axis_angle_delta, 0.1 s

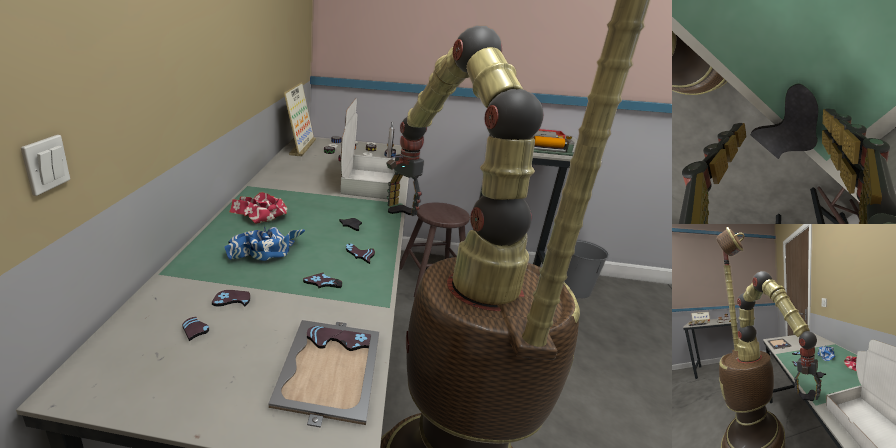R 203 -524 23, 0 0 -100, 67 -74 0, 91. Base. Camera 346 977 653, 5 -90 -43, -100 -8 5

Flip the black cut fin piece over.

position: -0.2 -0.1 1.3; rotation: -0.05 -0.51 -0.86 2.9
